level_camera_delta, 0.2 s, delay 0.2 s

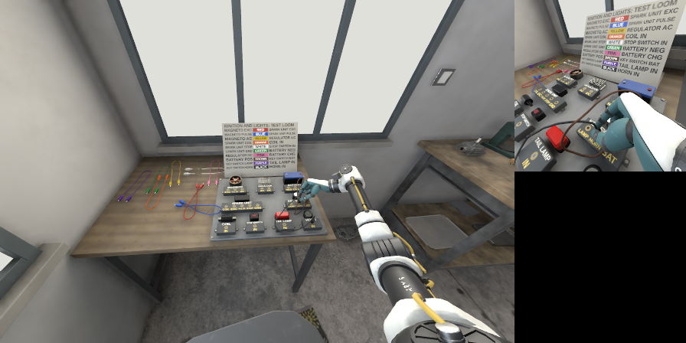R 208 592 522, -63 72 -29, -43 -1 90, 0, tips 16 37 124, 17 53 124, 7 44 69, -10 40 61, -21 39 55. Base. Camera 666, 1 64 77, 100 -1 0

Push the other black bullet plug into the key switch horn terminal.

R501517496499500500501t501517494i503485494m500500495r500501496l500501497 B500500500
